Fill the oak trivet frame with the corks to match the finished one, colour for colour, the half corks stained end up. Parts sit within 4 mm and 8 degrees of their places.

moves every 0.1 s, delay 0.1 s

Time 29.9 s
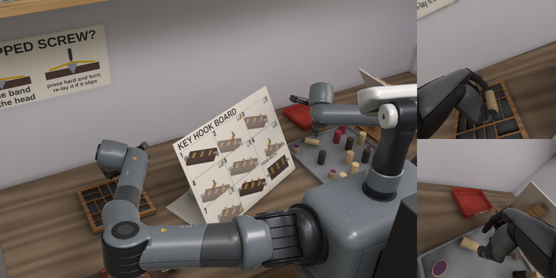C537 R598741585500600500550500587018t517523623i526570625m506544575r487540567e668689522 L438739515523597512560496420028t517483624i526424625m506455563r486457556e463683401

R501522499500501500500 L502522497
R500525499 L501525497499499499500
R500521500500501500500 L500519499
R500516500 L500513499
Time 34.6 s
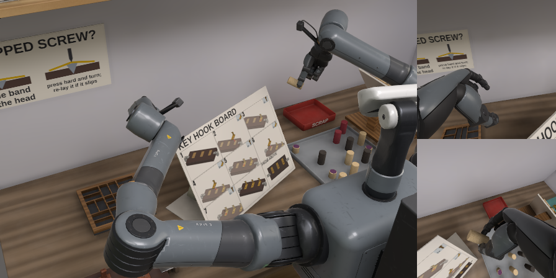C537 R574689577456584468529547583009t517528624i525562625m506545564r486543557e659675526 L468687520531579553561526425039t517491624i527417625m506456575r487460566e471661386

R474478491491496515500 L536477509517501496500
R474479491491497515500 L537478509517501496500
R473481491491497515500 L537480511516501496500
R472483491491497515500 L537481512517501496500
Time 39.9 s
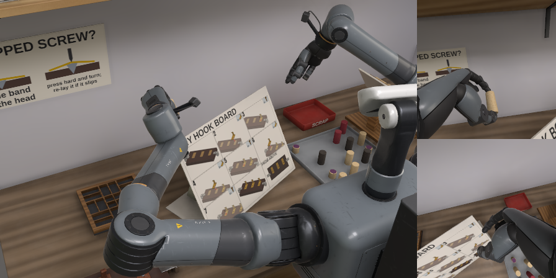C537 R569683564452576457506552585019t517522624i526571625m506544574r487540567e662677525 L469683523522577559558538428029t516486624i526426625m506455564r487458557e471661386

R525522497511500487500 L457527484482498506500
R525524497512500487500 L457528484483498506500
R524526496512500487500 L458530485483498506500t503488499r500499499
R524528496511500486500 L459532486484498506500
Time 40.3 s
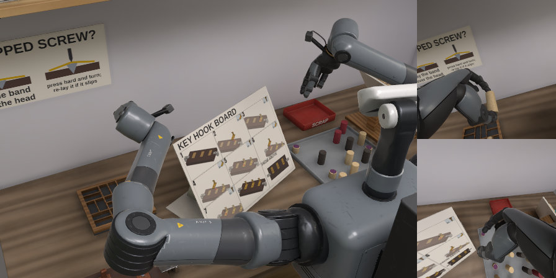C537 R579692563465589470514537592019t517522624i526571625m506544574r487540567e669676522 L452694516515590541558526423029t516486624i526426625m506455564r486458557e470661386

R523531496511500486500 L461533487484498506500
R523535496511500487500 L462536488484498506500
R522539496511500488500 L464539489485498506500
R521542495510500488500 L467541490487498505500
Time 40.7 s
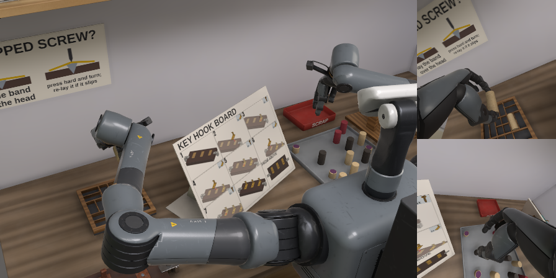C537 R590707562484598486520517597019t517522624i526571625m506544574r487540567e677677517 L435710509507598519559511420029t517486624i526426625m506455564r486457556e467666391

R517545496509500489500e511505492 L472545491488498505500
R514546497508500491500 L476547493489498504500e495516513
R510542498505500494500 L482545495493499503500
R507537498502500497500 L488539497497500502500
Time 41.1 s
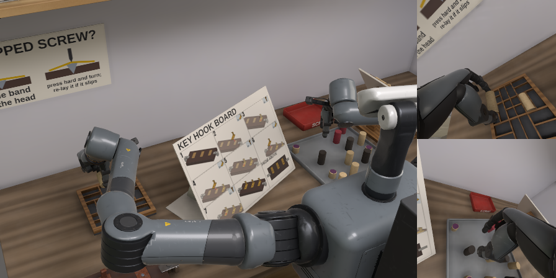C537 R598728561499600499521501598019t517522624i526571625m506544574r487540567e682681513 L422732504501600501560500420029t517486624i526426625m506455564r486457556e464675398

R504529498 L495531497
R501520499 L498521499
R500510500 L499511500
hold
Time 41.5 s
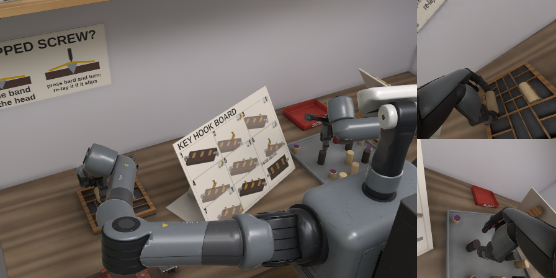C537 R598737560500600500521500598019t517522624i526571625m506544574r487540567e682684513 L421742504500600500560500420029t517486624i526426625m506455564r486457556e464678399

hold
hold
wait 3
R501499500
hold
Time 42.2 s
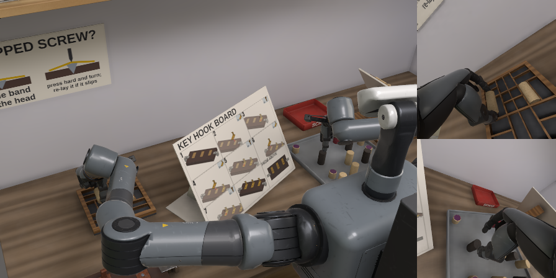C537 R599737561500600500521500598019t517522624i526571625m506544574r487540567e683685513 L421742504500600500560500420029t517486624i526426625m506455564r486457556e464678399

hold
hold
R500511500t500499500 L500509500500498500500
R500521499 L499517501501497500500
R500523499 L499519501501498500500
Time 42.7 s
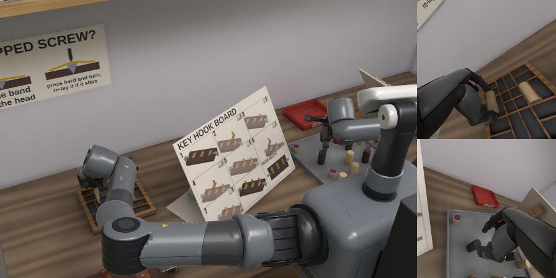C537 R599740560500600500521500598019t517522624i526571625m506544574r487540567e682687513 L421744504500600500562500421029t517486624i526426625m506455564r486457556e463680400

R500519500t500503500i499496500 L500514501
R500512500t500505500i499494500 L500510500500499500500
R501506499t500505500i499494500 L500506500t501491499i499508498
Rt500505500i499493500 L500503500t501497500i500503500
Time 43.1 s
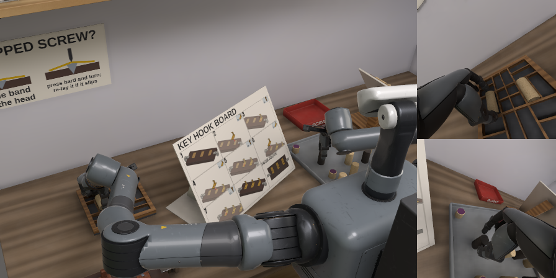C537 R599747560500600500521500598014t517525624i525566625m506544574r487540567e682689513 L420750504500600501563501422029t517486624i526426625m506455564r486457556e463682401

R500500500t500504500i499493500 L500502500t500501500i500499500
Rt501500500i500497499 Lt500501500i500499500
Rt501505499i500494498r500500499 L500499500t500502500i500499500
Rt501510497i499491496m500500497r500500497 L500491500t500502500i500498500
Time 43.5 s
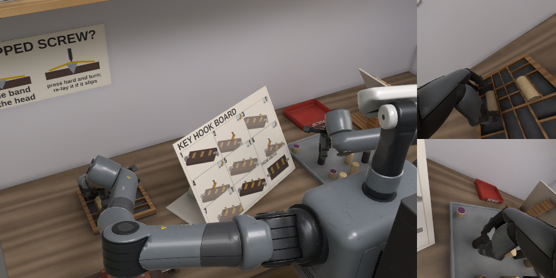C537 R599747560500600500521500598011t517526624i525562625m506544574r487540567e682689513 L420751504500600501563501422032t517488624i526424625m506455564r486457556e463683401

R500498500t501512497i499490497 L500480500t500505500i501493500m500501502r500501502
R500491500m500500497r500500497 L501468500t500505500i501492500m500501505r500502506
R500482500i499489497m500500497r500500497 L502459500t500502500m500500506r500503506
R500470500m500500497r500500497 L505453502501501500500t500499500m500500506r500502506
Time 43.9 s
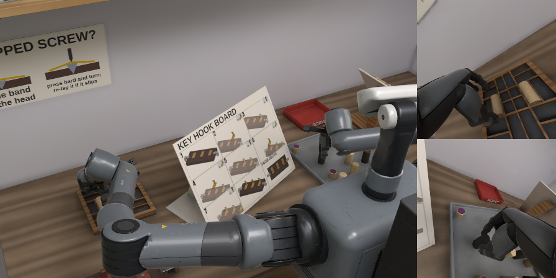C537 R599745560500600500521500598009t515528623i525562625m506544571r487540563e682688513 L420741504500600501563501423040t517493624i527417625m506456567r487459560e464678399

R498461500i499489496m500500497r500500497 L508451504502503500500m500500505r500501505
R494456499500499501500 L512451508503506499500m500501504
R489454499498498502500t503511497m500500497r500501497e495483504 L515453513505509498500
R483455500497496504500 L517457519506510497500m500500502e501490504
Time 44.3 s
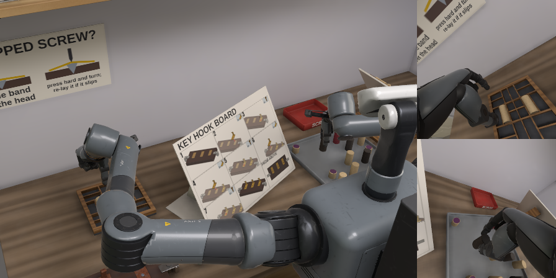C537 R597728560499600500520501598009t515527623i525561625m506544568r487540559e681681513 L425720507501600505558504419039t517491624i527416625m506456574r487460566e465672398

R478456500496494506500t503511498m500500497 L519460523507511497500r500500501
R473460499495493507500m500501498r500501499 L520462527508511497500
R470462499494492507500 L522464528508512497500
R468464499494492508500 L523465528508513497500
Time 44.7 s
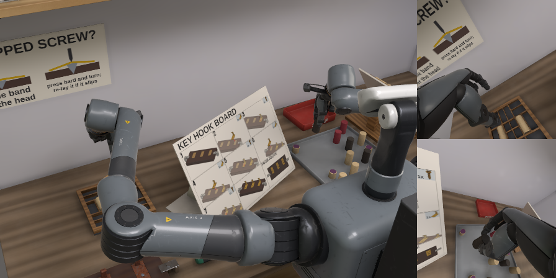C537 R586710559490599493511508599009t516527624i525561625m506545564r487542557e675678518 L433702518507599516544511411039t517491624i527416625m506456575r487460567e464671403

R466466499494492509500 L525466527509513497500
R464469498494491509500 L528467525510513496500
R463470498494491510500 L530468521510514496500
R462472498494491510500 L532471515510515496500
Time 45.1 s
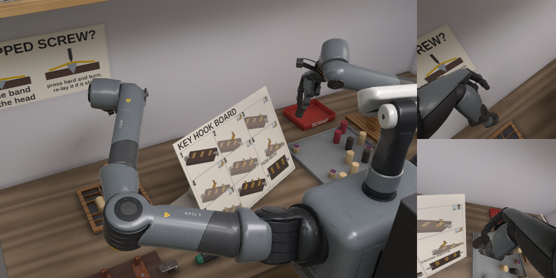C537 R571695558480596481496518598009t516527624i525561625m506545564r487542557e664678524 L445688530516595526526522406039t517491624i527416625m506456575r487460567e463672411

R461473498493490510500 L533472510510515496500
R460475497493490510500 L534475505510515496500
R459477496494491510500 L534476500510514496500
R457478496494491510500e469496507 L535479496510514496500
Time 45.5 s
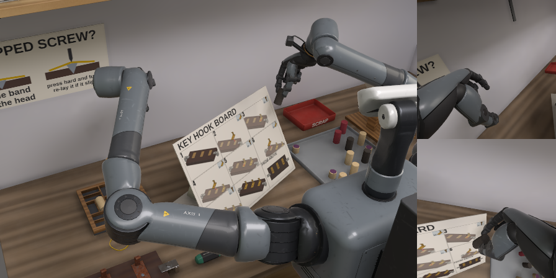C537 R553684557470590468478527594009t516527624i525561625m506545564r487542557e650677529 L460676534528589535507535407039t517491624i527416625m506456575r487460567e463673412

R457480495493490511500e467496506 L536480493510515496500
R456482494493490511500e468497504 L537483491510515496500
R456485494493490511500e465499503 L537485492509515496500
R455488492493490511500 L537488495509515496500
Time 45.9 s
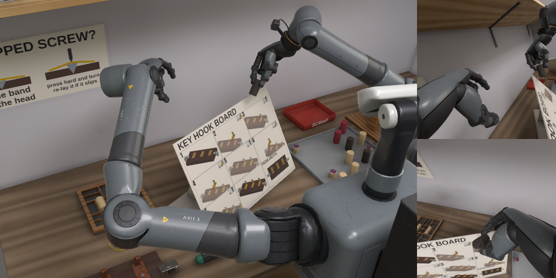C537 R534675554463581453460532586009t516527624i525561625m506545564r487542557e635675531 L477667532540582541489549413039t517491624i527416625m506456575r487460567e463675410

R456491491493490511500 L536491499510515496500e499510508
R460496489493491510500 L533497506509513496500
R466501488495493509500 L529500511507511497500
R476506488497496506500 L522505511504507498500
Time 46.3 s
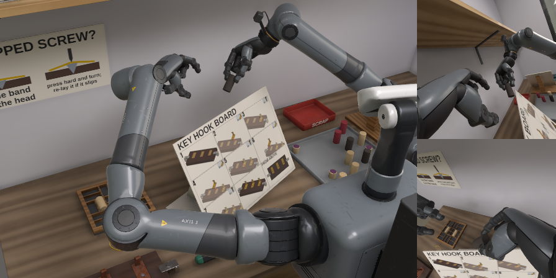C537 R517671549461571441445533577009t516527624i525561625m506545564r487542557e624677530 L490664532552575542476560423039t517491624i527416625m506456575r487460567e463678413

R487507491 L515507509502503499500
R495504494t504511497m500500499r500501499 L508505504
R499501497500500500500
L500500500
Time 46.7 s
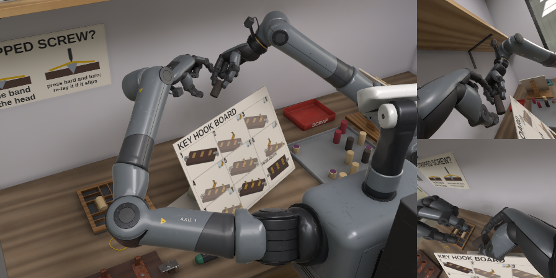C537 R510673545459567438440533573009t516527624i525561625m506545563r486543556e620679530 L498666536556572541472563428039t517491624i527416625m506456575r487460567e463682418

R500500500
L500500500
hold
L504504502
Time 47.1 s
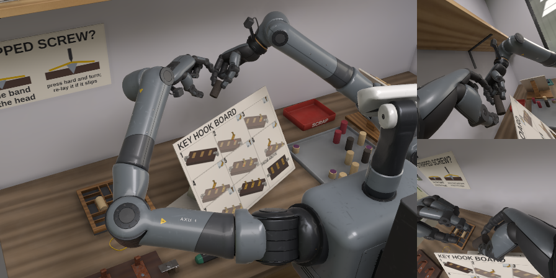C537 R510673545460567437440533573009t517527623i525561625m506545563r486543556e620679530 L498666536556572541472563427039t517491624i527416625m506456575r487460567e463682418

L511512508500500501500
L515516512500501501500
L515515512
L511511508t500497500i500504500
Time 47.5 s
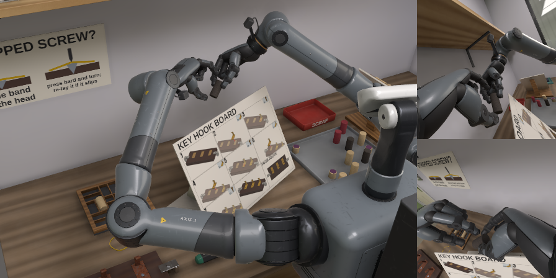C537 R510673545460567437440533573009t517527623i525561625m506545563r486543556e620679530 L502672540555573541471563428039t517491624i527416625m506456575r487460567e463684421

L506507503
Lt500497500i500504500
L500501500t500497500i500505500
Li500505500e499496498
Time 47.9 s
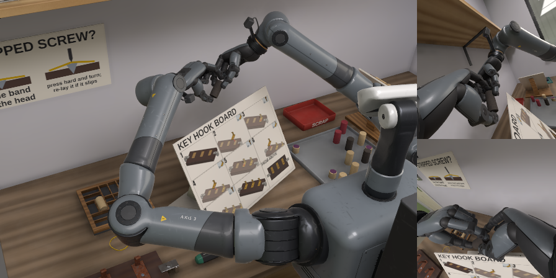C537 R510673545460567437440533573009t517527623i525561625m506545563r486543556e620679530 L504674541555573541471563428034t517488624i527420625m506456575r487460567e463685422

Lt500497500i500505500
R500499500t501506499i500495499 L500499499t500497500i500501500
R499498499t499500500i500499500 L499498499t500496500
R499497499t500499500i500501500 L499498499t500500499i500503500
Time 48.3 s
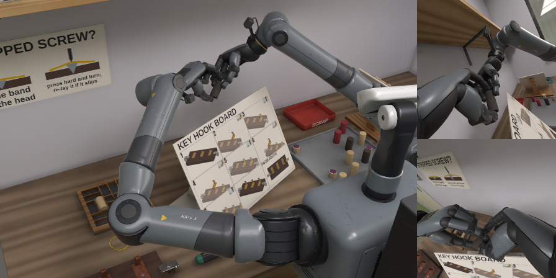C537 R510673545460567437440533573010t517527623i525562625m506545563r486543556e620679530 L504674541555573541471563428030t517486624i526423625m506456575r487460567e463684422

R499497500t500498500i500501500 L498497498t500497500i499508499m500500499r500500499
R503495503t501498500i500502500 L495495496t500493499i499511498m500500497r500500497
R511492508500501499500t500498500i500503500 L491492494499499500500t501489499i499512498
R522492513501504497500t501495500i501508500m500499504r500499504e515492502 L485492491497496500500t501488499i499510498m500500497r500500497
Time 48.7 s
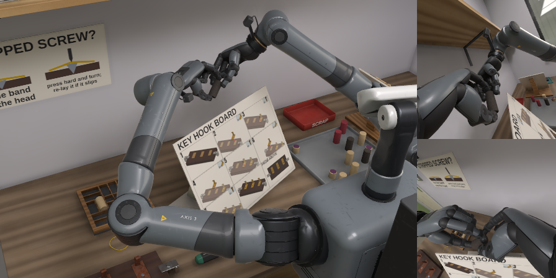C537 R511671546460567438441533573014t517525624i525564625m506545563r486543556e620678530 L502672540555573541471563428029t516486624i526426625m506456573r487460565e463683420

R534495516503508494500t500497500m500500506r500497506e525492503 L480495488495493500500t502487499i499511498m500500497r500500497
R544499517504512491500m500501507r500497507e531493503 L477502485493490500500m500500497r500500497
R549504517505514490500m500500506r500499506e537497501 L475509481491488501500t502488499m500500497r500500497
R551509516505514489500i500500499m500499505r500500504e536497500 L473515478490488501500
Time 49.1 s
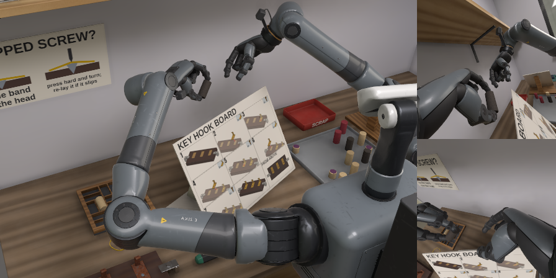C537 R524670552458572445452534581020t517521624i526571625m506545569r487540562e629676531 L495671535551575541479558421028t516485624i526426625m506456570r487460562e463679413

R551511515504513489500m500499504e538498497 L473521477490488500500m500500497r500499497
R551513514504513489500r500500501 L473523477490487500500
R551515513504514489500r500500501 L474526477490487500500m500500497
R550516512504514489500 L474526479491488500500m500500497r500499499
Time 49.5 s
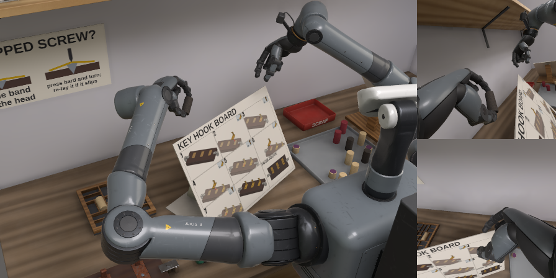C537 R548676561461583461479534592020t517521624i526571625m506544575r487540566e650675529 L481681524543582538497544410028t516485624i526426625m506456566r487459558e466669395

R550518512504513489500 L475527481490488501500
R549520512504513490500 L475526484490487501500
R548521511504513490500 L476525488490487500500t503489499m500499500r500499499
R548522510504513489500 L477525491490488500500
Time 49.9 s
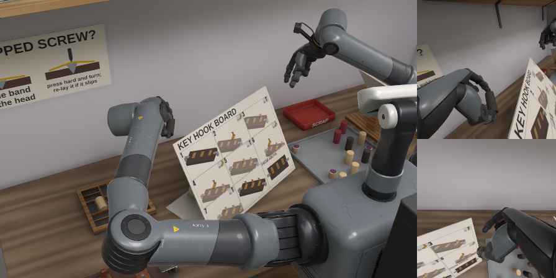C537 R568683566466590472500530595020t517521624i526571625m506544575r487540567e661675526 L471691517536587534512532406028t516485624i526426625m506456564r487458557e468664389

R547523510504513489500 L478525494490488501500
R546525510504513490500 L478525498491487501500
R545527510504512490500e525497483 L479524502491487501500
R544529510504512490500e523497483 L480524505490487501500
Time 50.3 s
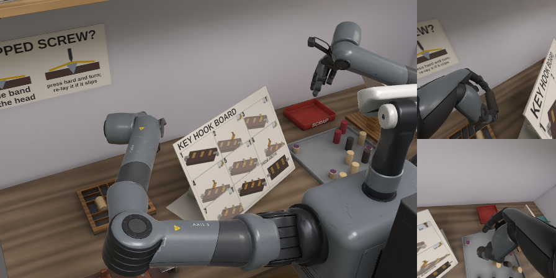C537 R591695571477596485526521594020t517521624i526571625m506544575r487540567e676675517 L460704514530592527533517407029t517485624i526426625m506455564r486457556e468666390

R543531509504512490500e519496484 L481525507490487500500
R542534508504512490500 L482530508491487500500
R540535508504512491500 L482535508491488501500
R537538508503512492500 L484538506492489501500
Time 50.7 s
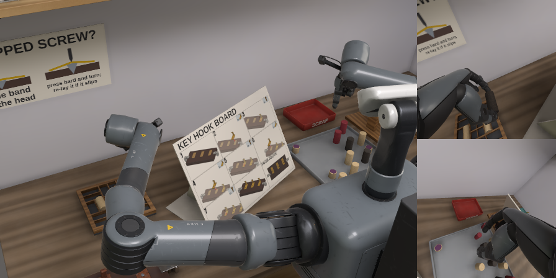C537 R608708575488599493543511590020t517521624i526571625m506544575r487540567e683674512 L452714516526595519548505412029t517485624i526426625m506455564r486457556e465672395

R533542507503511492500 L487541503493490501500
R527543505503508493500 L490541501495493501500
R520541504502505495500 L493537499
R512535502 L496531498500499500500
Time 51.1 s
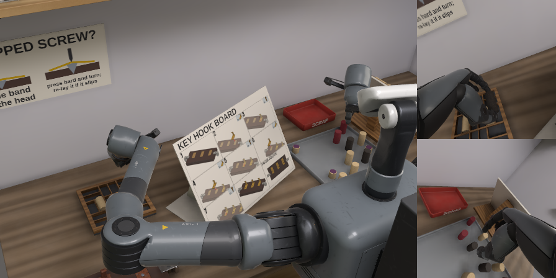C537 R624728579499600499558501582020t517521624i526571625m506544575r487540567e687678508 L446734517523597512560496420029t517485624i526426625m506455564r486457556e463682402

R506526501 L499523499
R503516500 L500513500500500500500
R501507500 L500505500
hold
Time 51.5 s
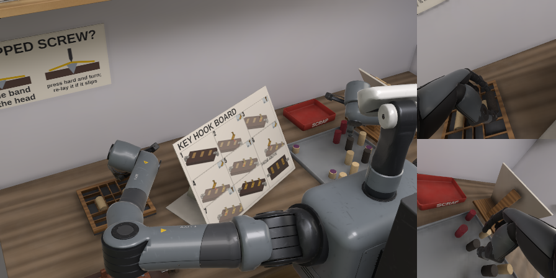C537 R626738579500600500559500581020t517521624i526571625m506544575r487540567e688680507 L445742517523597512560496420029t517485624i526426625m506455564r486457556e463685402

hold
R500510500 L500508500
R500520500 L499516501500501500500
R500523500 L499517502
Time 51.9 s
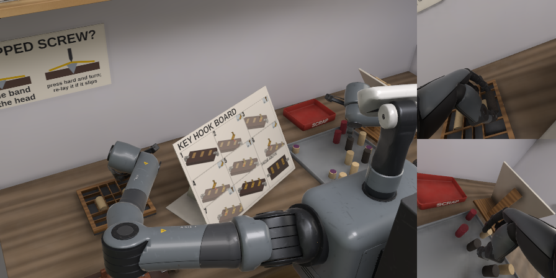C537 R626739579500600500559500581020t517521624i526571625m506544575r487540567e688681508 L445743517523597512560496420029t517485624i526426625m506455564r486457556e463685402

R500518500t500503500i500499500 L500513501
R500511500t500505500i500497500 L501510500
R501505500t500505500i500497500 L500506499500500500500t500491499i499508499e500499501
R501502500t500504500i500497500 L499503500t500497500i500503500
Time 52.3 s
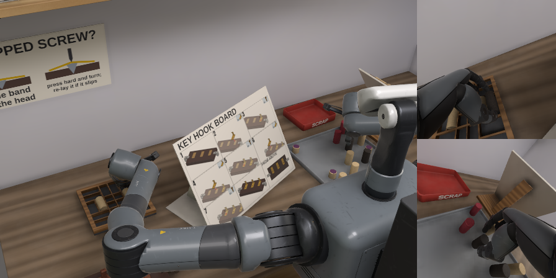C537 R626747579500600500559500581017t517524624i526570625m506544575r487540567e687684508 L445750517523597512560496420029t517485624i526426625m506455564r486457556e463688403

Rt500504500i500497500 L499502500t500501500i500499500
Rt500504500i500497500 Lt501502500
Rt500504500i500497500 L501499500t501502500i500499500
Rt500499500i500499500 L501492500t500502500i500498500
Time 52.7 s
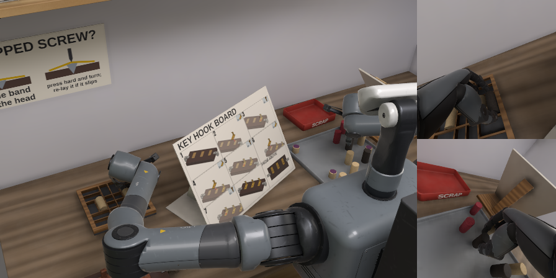C537 R626748579500600500559500581010t517529624i525567625m506544575r487540567e687684508 L445751517523597512560496420031t517487624i526424625m506455564r486457556e463688403

R500498500t500503499i500497499 L500484500t500505500i501493500m500500502r500501502
R500490500t501507498i500494498m500500497r500500498 L500474500i501493500m500501505r500501505
R500480500t501511497i499491498r500500497 L500466500t500502500m500502507r500501505
R499467499m500500497r500500497 L502461500m500501507r500501506
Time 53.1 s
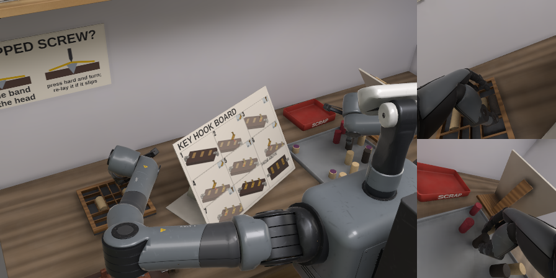C537 R626746580500600500559500581009t517530623i525565624m506544574r487540566e687683508 L445745517523597512560496420038t517491624i527418625m506455566r487458559e463685403

R496457498m500500497r500500497 L503459500500501500500m500500505r500501505
R489452498499498501500t502509498m500500497r500500497 L505457501502504500500m500499503r500501504
R481452497498496503500i499491497m500500497r500500497 L507458502504506500500m500500502
R473455494498493506500m500500497r500500497e493488505 L511460502506508499500r500500501
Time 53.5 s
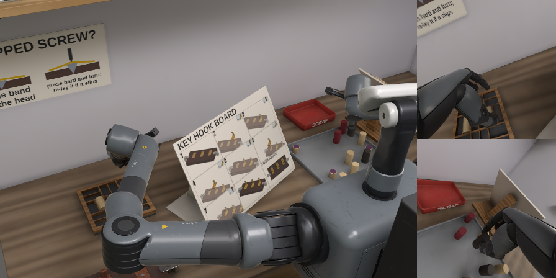C537 R624729579499600500558501582007t516531623i525565625m506544570r487540562e687678508 L446727518523596513558497418039t517492624i527416625m506456573r487460565e463679401

R468458493497490508500 L514461503507510499500m500500501e503485493
R464461492496489508500m500500497r500501497 L516464503508511500500e503486493
R462464492496488509500 L517467504509511500500
R459467493496488509500 L518471505509511499500
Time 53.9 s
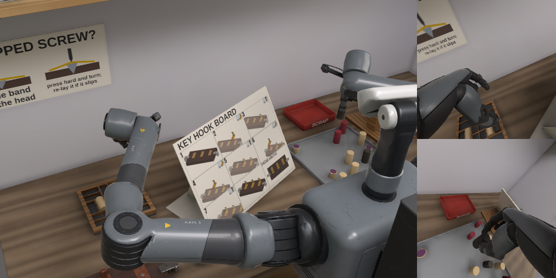C537 R608708575488599494544511589007t516531623i525565624m506544566r487541558e682674512 L453708519526594520544507411039t517492624i527416625m506456575r487460566e465672398

R458470492496488509500t503510498m500501498r500501499 L518474505509512499500
R456472491496487510500 L518475505509512500500
R455473490496487510500 L519476504509512500500
R454475490496487510500 L520475504509512499500
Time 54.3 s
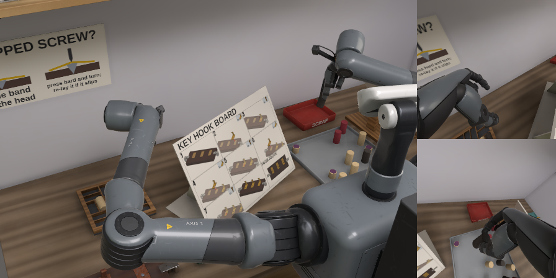C537 R589695571477596484524521595008t516531623i525565624m506545564r487542557e672675520 L461697522530591528528520406039t517492624i527416625m506456575r487460566e465671397

R454476490496487510500 L519475505509512499500
R453478490496487510500e472499514 L519474506509511499500
R453479489496487510500e470498513 L519474506509511499500
R453481489496487510500e471499511 L519474506509512499500
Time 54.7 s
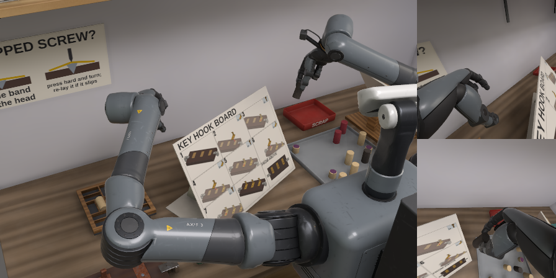C537 R571686567469591474504528596008t516531623i525565624m506545563r487542557e663675525 L469687524536587533513531406039t517492624i527416625m506456575r487460566e465671398

R452482489496487511500 L520474506509512499500
R451483488495487511500 L521474507509512500500
R451485487495487511500 L520475507509512500500
R450486487496487511500 L521476507509512499500
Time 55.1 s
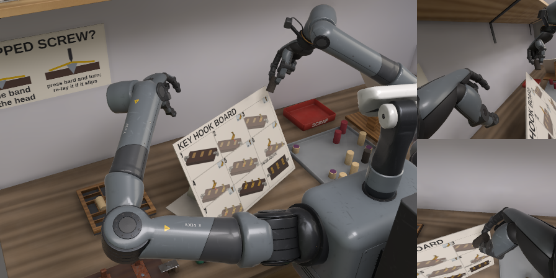C537 R548677560461583459477534591008t516531623i525565624m506545563r487542557e645675530 L479674528543582538495545411039t517492624i527416625m506456575r487460566e463675405

R450488486496487511500 L521478508509511499500
R450491485496486511500 L522483509509511499500
R451494484496486511500 L522487509509511499500
R455498483496488510500 L522494510508511500500
